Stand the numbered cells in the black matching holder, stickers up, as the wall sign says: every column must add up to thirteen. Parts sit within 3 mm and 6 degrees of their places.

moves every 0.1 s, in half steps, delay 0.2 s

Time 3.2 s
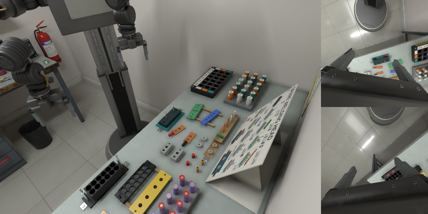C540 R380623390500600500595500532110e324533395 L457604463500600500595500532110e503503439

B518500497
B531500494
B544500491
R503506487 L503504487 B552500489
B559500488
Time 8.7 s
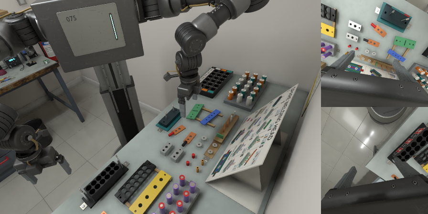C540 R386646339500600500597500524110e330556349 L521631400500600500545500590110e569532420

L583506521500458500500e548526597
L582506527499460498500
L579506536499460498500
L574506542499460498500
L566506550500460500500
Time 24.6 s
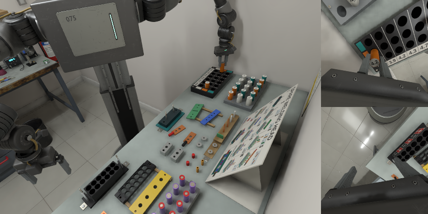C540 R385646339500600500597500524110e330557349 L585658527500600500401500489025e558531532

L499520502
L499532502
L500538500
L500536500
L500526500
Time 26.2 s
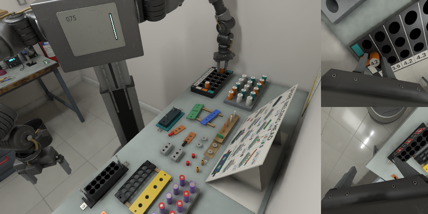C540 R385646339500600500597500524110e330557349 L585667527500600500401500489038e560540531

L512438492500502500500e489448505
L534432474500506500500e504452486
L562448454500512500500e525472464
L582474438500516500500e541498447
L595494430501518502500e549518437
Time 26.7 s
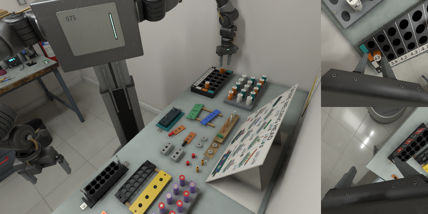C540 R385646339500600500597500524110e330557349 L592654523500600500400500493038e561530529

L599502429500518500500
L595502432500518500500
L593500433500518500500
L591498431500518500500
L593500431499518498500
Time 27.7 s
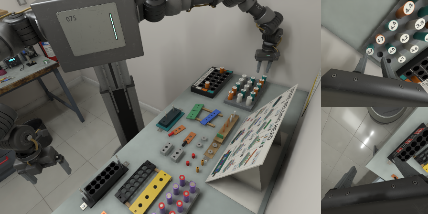C540 R385646339500600500597500524110e330557349 L637658491499600499402499522038e581552488

L499540504
L497522505
L498510501
hold
hold
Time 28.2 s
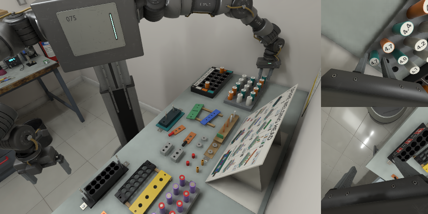C540 R385646339500600500597500524110e330557349 L638667490499600500402499522038e581560484

hold
hold
hold
L500500500500500500462
hold
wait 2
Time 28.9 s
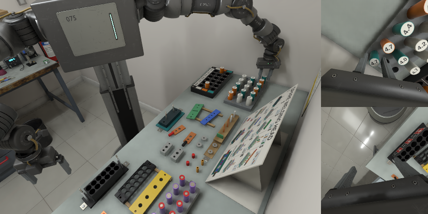C540 R385646339500600500597500524110e330557349 L638667490500600500402500522033e581560484

hold
hold
L500488500
L500468500
L499440502
L495416504
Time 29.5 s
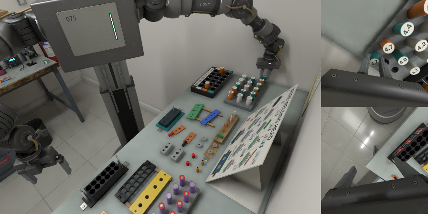C540 R386646339500600500597500524110e330557349 L638666490500600500402500522025e581557485

L472410512500496500500
L443422526500490500500
L420450539500486500500
L407474545501482502500
L401492546501480502500
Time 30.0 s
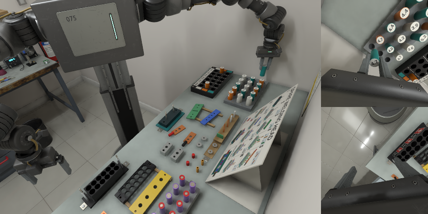C540 R386646339500600500597500524110e330557349 L631647494501600500402501518025e576540505

L398498545501480502500
L398500545500482500500
L397500547500482500500
L399504547498482501500
L404514543498482501500e450492560
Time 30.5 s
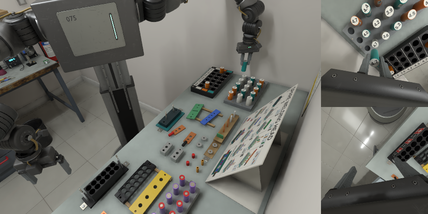C540 R386646339500600500597500524110e330557349 L605646505501600501400501501025e564531525

L426530533501486502500e466512543
L455548519501490502500
L483552507
L499540502
L500522500
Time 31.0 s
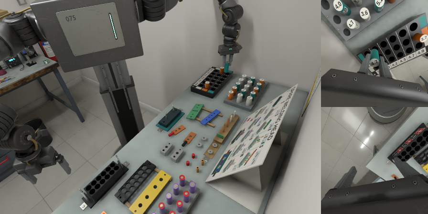C540 R385646339500600500597500524110e330557349 L586653513500600500401500489025e557534533

L498508501
L498500501
hold
hold
L500510500
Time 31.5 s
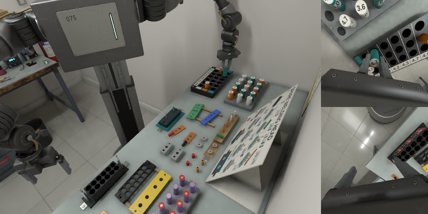C540 R385646339500600500597500524110e330557349 L586658513500600500401500489025e558536532

L500522500
L499532498
L500536500
L500534500
L500526500
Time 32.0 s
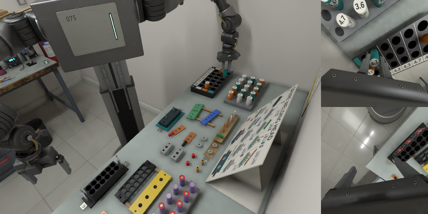C540 R385646339500600500597500524110e330557349 L586663513500600500401500489025e560540531

L500514500
hold
hold
hold
hold
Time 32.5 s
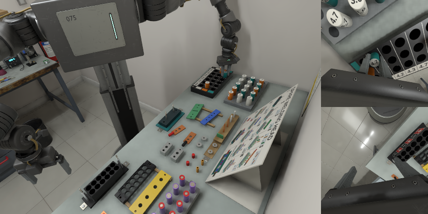C540 R385646339500600500597500524110e330557349 L587667513500600500401500489025e562543529

L500500500500500500513
hold
hold
hold
L500484500e491492511
L500456500
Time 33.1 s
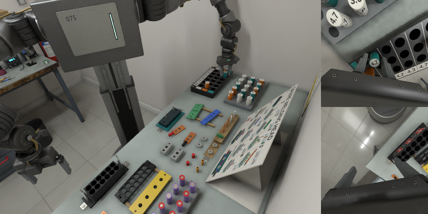C540 R385646339500600500597500524110e330557349 L587667513500600500401500489038e562543529

L512438492500496500500
L537432475500486500500
L566448453500476500500
L587474439500470500500
L590506436500468500500e547536439
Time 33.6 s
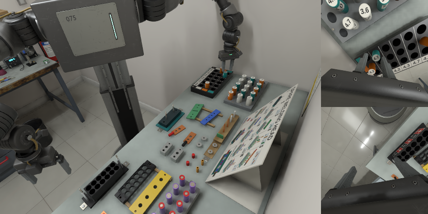C540 R385646339500600500597500524110e330557349 L591655510500600500401500483038e561535529

L582530444500470500500
L560546461500480500500
L528556482500490500500
L505552496
L498538501
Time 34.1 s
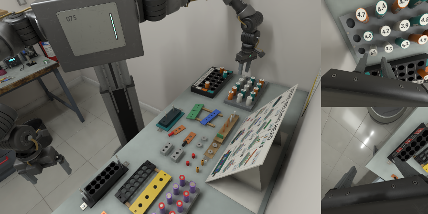C540 R386646339500600500597500524110e330557349 L611660497499600500408499461038e573545513

L498522501
hold
hold
L500500500
hold
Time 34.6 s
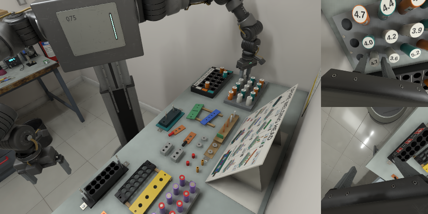C540 R385646339500600500597500524110e330557349 L611667497500600500408500460038e574547509

hold
L500500500500500500462
hold
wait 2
L500496500
L500478500
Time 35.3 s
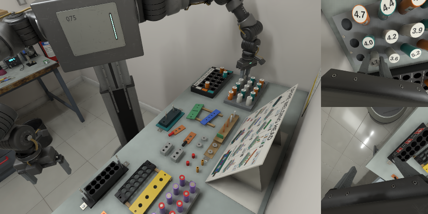C540 R385646339500600500597500524110e330557349 L611667497500600500408500460025e574547509

L498454501
L492426502e474466549
L484406502500502500500e465458562
L454414507500508500500e458452566
L422438509500512500500e452454565
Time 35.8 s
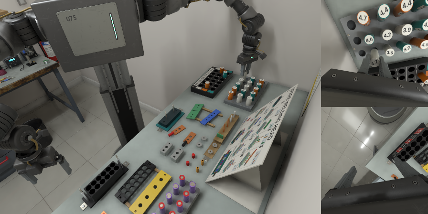C540 R386646339500600500597500524110e330557349 L609654497500600500408500461025e570541518

Re501494498 L397468512500514500500e453462561
L387488513500516500500e453474555
L383498512499516502500e457480547
L385502513499516502500e458486543
L387500513499516502500e459488538
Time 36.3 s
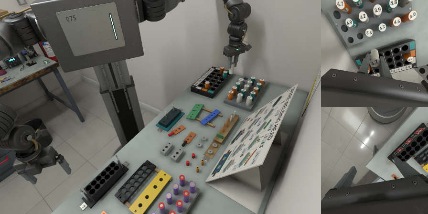C540 R385646339500600500597500524110e330556349 L585646499501600500404501473025e557532533

L385502513500516500500e457494539
L389508510500516500500e464500533
L399518509500516500500e469514529
L429538507
L464554504501506502500
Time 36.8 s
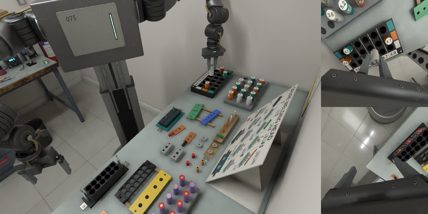C540 R385646339500600500597500524110e330556349 L557648502501600500401501487025e547532542

L488550503
L500534500
L500516500
hold
hold
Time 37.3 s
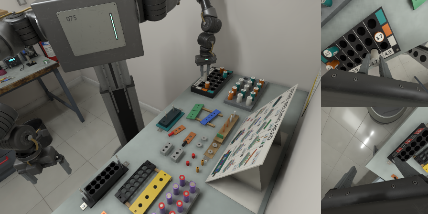C540 R386646339500600500597500524110e330556349 L552658502500600500401500490025e548540542

hold
hold
L502510499
L502522499
L500532500
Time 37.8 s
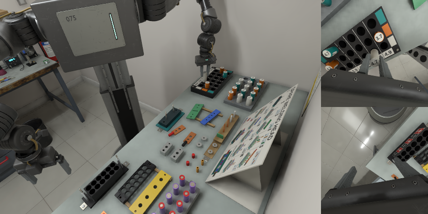C540 R385646339500600500597500524110e330556349 L552658502500600500401500489025e548541542

Re500502500 L501536502e497536503
L500534500e496536501
L500528500e500526500
L500514500
hold
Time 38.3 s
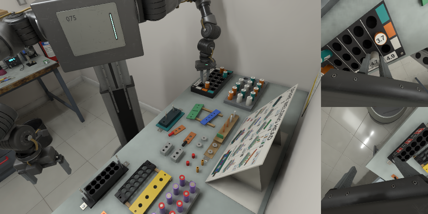C540 R385646339500600500597500524110e330557349 L552667502500600500401500489025e549549542

hold
hold
L500500500500500500513
hold
hold
hold
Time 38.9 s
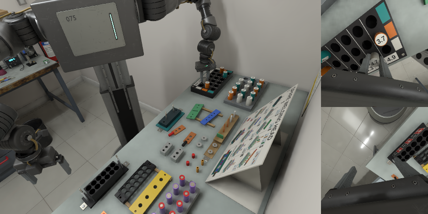C540 R385646339500600500597500524110e330557349 L552667502500600500401500489032e549549542

L500496500
L500474500
L504450499
L526436495
L551436488
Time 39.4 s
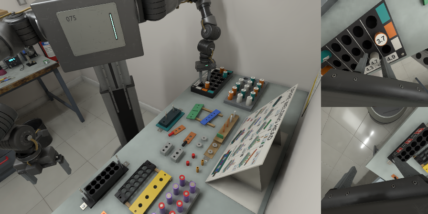C540 R385646339500600500597500524110e330557349 L552664502500600500401500489038e549544542

L578458482e523468477
L598484479
L610498478
L612500477
L610500476e542512455
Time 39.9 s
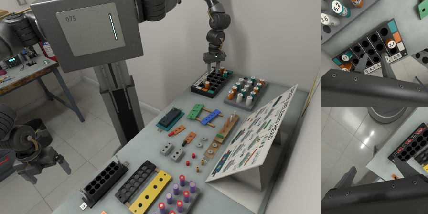C540 R385646339500600500597500524110e330557349 L569653499500600500401500489038e556537535

L607498474499502498500e539516454
L606498477e540514449
L606500479e542514443
L608502478e542518436
L604508477e544520426
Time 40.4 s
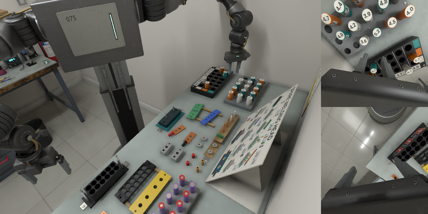C540 R385646339500600500597500524110e330556349 L597653493500600500400500490038e567540522

L588524480e539530425
L569540485e536528421
L540552493
L514554498
L501542502
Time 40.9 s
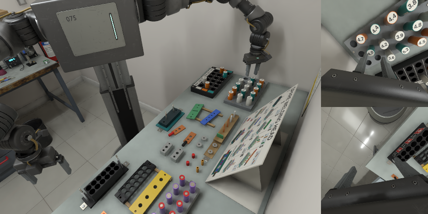C540 R385646339500600500597500524110e330557349 L620659489500600500400500490038e577547503

L497528503
L497512503500502500500
L498504501
L500500500500500500500
hold
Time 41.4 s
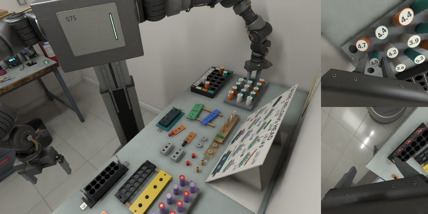C540 R385646339500600500597500524110e330557349 L620667489500600500400500491038e579549497

hold
L498500501500500500462
hold
hold
hold
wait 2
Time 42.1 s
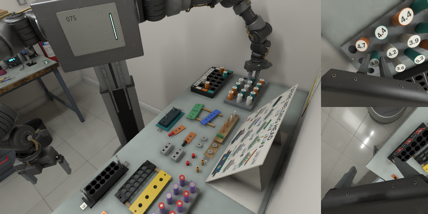C540 R385646339500600500597500524110e330557349 L620667489500600500400500491025e579549497

L500488500e498490507
L500468500e493480521
L497440503e487466541
L492412502
L471406506
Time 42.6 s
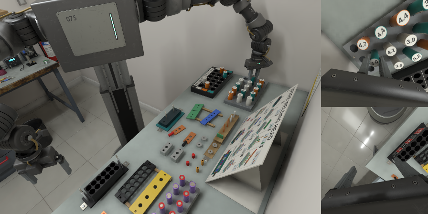C540 R386646339500600500597500524110e330557349 L620662489500600500400500491025e578546502

L437426511
L407454517
L394480521e452468575
L388496523e454478567
L386500521e455480560
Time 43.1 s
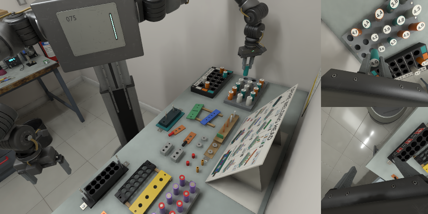C540 R385646339500600500597500524110e330557349 L604646492501600501400501491025e568534520

L388504523e457484554
L392514522
L415530515
L446548509
L478552504
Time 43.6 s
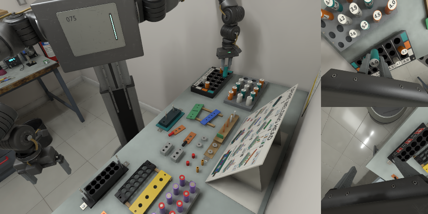C540 R385646339500600500597500524110e330557349 L577649497500600500400501491025e558532532

L494542502
L500526500e504520499
Le502512499
hold
hold
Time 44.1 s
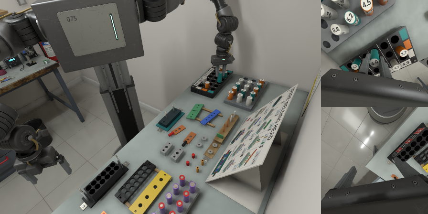C540 R386646339500600500597500524110e330557349 L574658497500600500400500491025e560537531

hold
L502510499
L500522500
L500532500
L500536500
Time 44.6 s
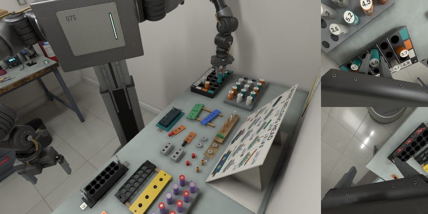C540 R385646339500600500597500524110e330557349 L574660497500600500400500491025e561539530

L500534500
L500526500e503522497
L500514500e500514500
Le500504500
hold
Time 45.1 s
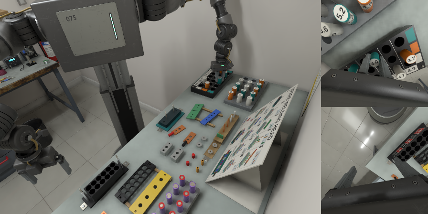C540 R386646339500600500597500524110e330557349 L574667497500600500400500491025e563544527

hold
hold
L500500500500500500513
hold
hold
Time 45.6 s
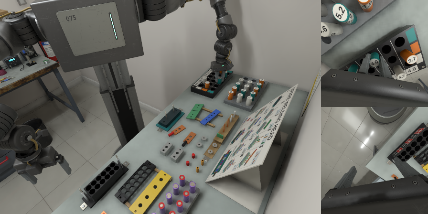C540 R385646339500600500597500524110e330557349 L574667497500600500400500491025e563544527

hold
hold
hold
L499486498
L500462500
L512440497500502500500
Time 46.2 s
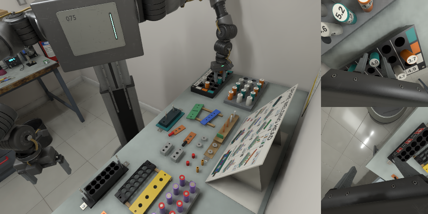C540 R385646339500600500597500524110e330557349 L574666497500600500400500491038e563543527

L537432490500506500500
L565446480500512500500e506476490
L589472471500514500500
L605492467500516500500
L609500466500518500500
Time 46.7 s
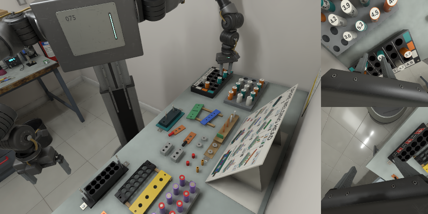C540 R385646339500600500597500524110e330557349 L585653494500600500400500497038e563536526

L607500466500518500500
L604500469500516500500e538526435
L604500469499516498500
L605500467499516498500
L596514471502516499500
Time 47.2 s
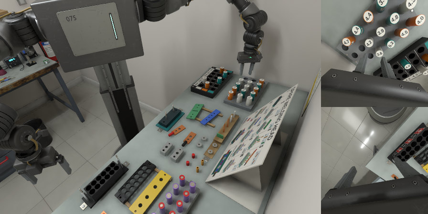C540 R385646339500600500597500524110e330557349 L613653486499600499401499512038e574541510

L580536476502514499500
L553550483
L525554493499504498500
L504548501
L497536505
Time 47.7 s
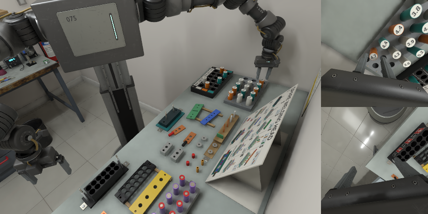C540 R386646339500600500597500524110e330557349 L630662480499600500402499522038e581551489

L497522503
hold
hold
hold
hold
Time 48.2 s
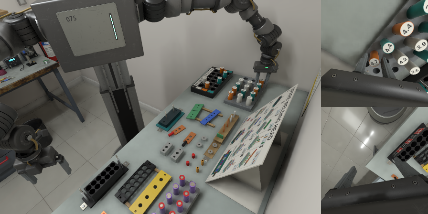C540 R385646339500600500597500524110e330557349 L630667481500600500402500522038e582553486

L500498500500500500462
L500500500
hold
hold
hold
hold
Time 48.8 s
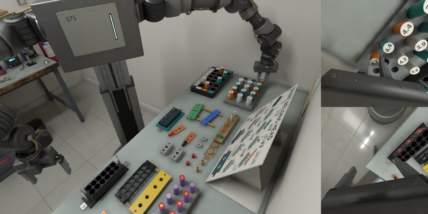C540 R385646339500600500597500524110e330557349 L630667481500600500402500522025e582553486

L500490500
L500470500
L498442501
L492414502
L474408509500496500500
L442424522500492500500
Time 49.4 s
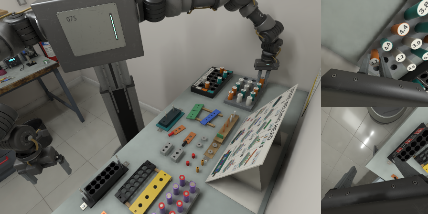C540 R386646339500600500597500524110e330557349 L630660481500600500402500522025e580548493

L416450534500488500500
L402476538500484500500
L396494537501484502500
L394500538499484502500
L397500539499484502500
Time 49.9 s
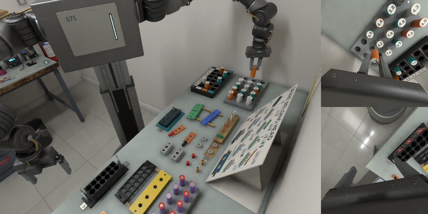C540 R385646339500600500597500524110e330557349 L612646487501600500401501513025e570537516

L395500540500484500500
L393498540500484500500
L393498540500484500500e446484561
L397504539499484502500
L400516536499486502500
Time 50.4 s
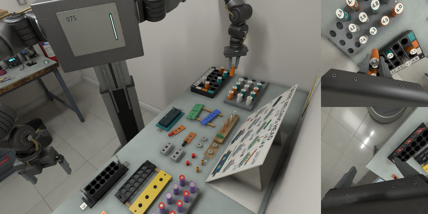C540 R385646339500600500597500524110e330557349 L585646497501600500400501499025e558531532

L423532530501488502500
L455548517e488534518
L483552507e505538503
L498540501e508530498
L500524500500500500500e509518493
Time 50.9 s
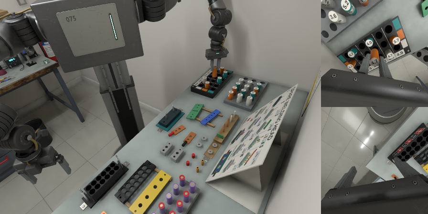C540 R385646339500600500597500524110e330557349 L566653504500600500401500489025e552536539

Le503508497
hold
hold
hold
L501510502
